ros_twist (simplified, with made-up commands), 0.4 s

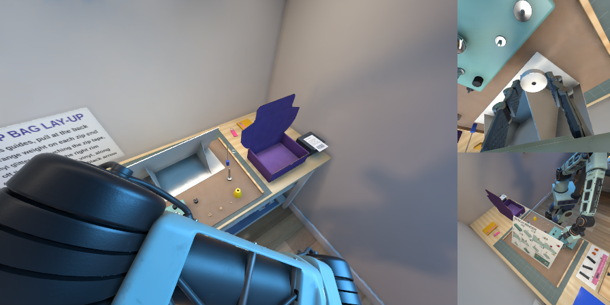R 144 563 930, 36 10 -93, -27 96 -1, 50. Base. Camera -5 158 1525, 63 19 -75, 29 -96 0

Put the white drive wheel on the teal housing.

twist: {linear: {x: -0.021, y: -0.214, z: 0.064}, angular: {x: 0.00, y: -0.02, z: -0.09}}
gripper: {position: 0.040}
cmd_vel: {linear: {x: 0.000, y: 0.000}, angular: {z: 0.000}}
